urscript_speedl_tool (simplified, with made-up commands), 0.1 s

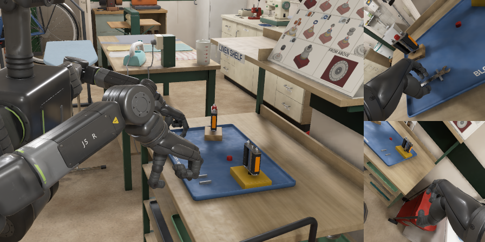R -9 415 714, 0 100 0, 86 0 50, 32, tips 16 15 109, 15 80 110, 6 43 74, -10 40 66, -22 39 59. L -16 613 1426, 6 100 1, -96 6 -27, 26, tips 15 -26 124, 24 -67 125, 6 -68 126, -10 -41 65, -22 -40 59. Base. Camera 638, 0 36 93, 100 -1 0

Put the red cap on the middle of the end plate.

right: speedl(in_tool([0.000, 0.000, 0.000, 0.00, 0.00, 0.00]), a=5)
right: rq_move(170)
right: set_thumb([0.000, 0.000, 0.000])
right: set_index([0.000, 0.000, 0.000])
right: set_middle([0.000, 0.000, 0.000])
right: set_ring([0.000, 0.000, 0.000])
right: set_little([0.000, 0.000, 0.000])
left: speedl(in_tool([-0.006, -0.010, -0.093, 0.00, 0.00, 0.00]), a=5)
left: rq_move(186)
left: set_thumb([0.000, 0.000, 0.000])
left: set_index([0.000, 0.000, 0.000])
left: set_middle([0.000, 0.000, 0.000])
left: set_ring([0.000, 0.000, 0.000])
left: set_little([0.000, 0.000, 0.000])
set_base([0.000, 0.000, 0.00])
